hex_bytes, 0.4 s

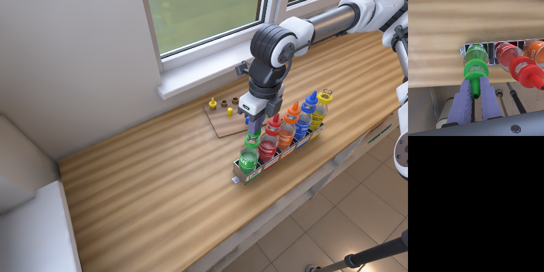R 120 414 380, -1 100 0, 74 1 68, 13. Base. Camera 661, -3 76 65, 100 4 0

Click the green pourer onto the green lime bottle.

80180591D800800800FF3800800800
